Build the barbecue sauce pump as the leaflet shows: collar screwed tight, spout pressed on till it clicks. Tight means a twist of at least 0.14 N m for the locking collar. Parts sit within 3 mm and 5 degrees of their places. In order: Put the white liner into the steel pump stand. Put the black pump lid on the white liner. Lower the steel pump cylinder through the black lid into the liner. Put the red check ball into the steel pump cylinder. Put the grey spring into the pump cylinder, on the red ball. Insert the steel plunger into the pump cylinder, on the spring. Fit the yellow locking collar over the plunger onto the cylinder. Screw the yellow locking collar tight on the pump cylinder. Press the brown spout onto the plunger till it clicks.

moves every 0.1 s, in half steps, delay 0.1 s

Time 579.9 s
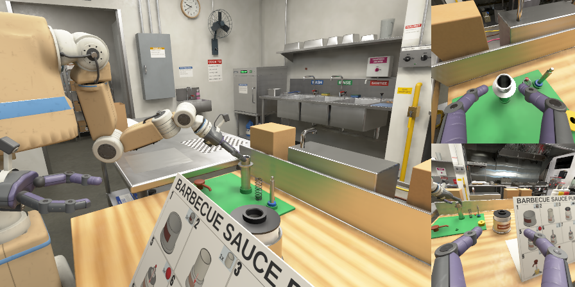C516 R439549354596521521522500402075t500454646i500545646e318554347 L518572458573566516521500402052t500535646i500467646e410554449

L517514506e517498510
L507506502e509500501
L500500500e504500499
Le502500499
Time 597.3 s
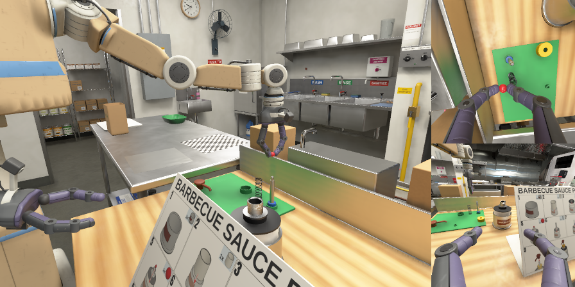C516 R439558354596520521522500402075t500454646i500545646e317532345 L542563440500600500409500458010t500514646i500487646e473498438

R496494500 L496480500e504480499
L496484500e504486499
Le502490499
hold
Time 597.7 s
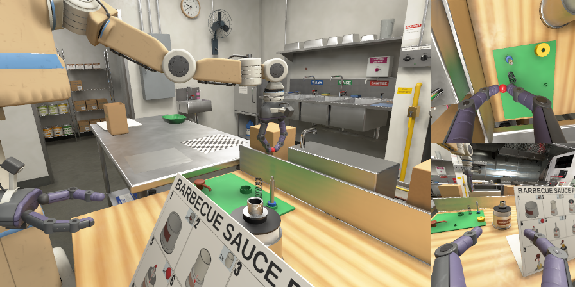C516 R439558354596520521522500402075t500454646i500545646e317529345 L542560440500600500409500458010t500514646i500487646e473494438

R498496501
hold
hold
L484494476497498497500
L476494449494494496500
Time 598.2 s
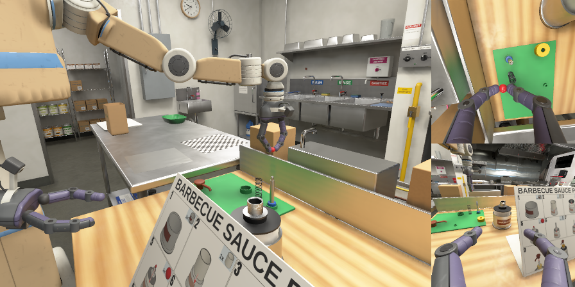C516 R439558354596520521522500402075t500454646i500545646e317529345 L542559440500600500409500458010t500514646i500487646e473494437

L469494426487488494500
L465492413481482490500
L466492410478478487500
L470492413478478487500
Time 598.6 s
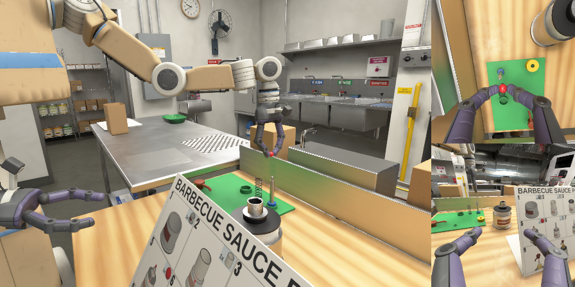C516 R439558354596520521522500402075t500454646i500545646e317529345 L538559428504600493412501452010t500514646i500487646e465505430

L472490419477478485500
L475488420479478485500
L476486419479476485500
L476484417480476482500
